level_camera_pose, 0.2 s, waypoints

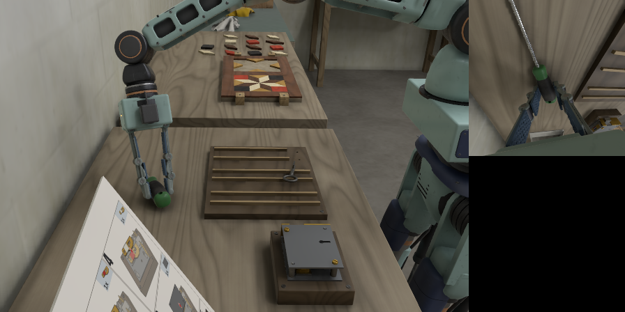R -152 487 813, 16 91 -39, 92 0 38, 33. Base. Camera 520, 1 46 89, 100 -1 0
R462622453516591461592500538033 B500500500

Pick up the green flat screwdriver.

R462624453516591461592500538018
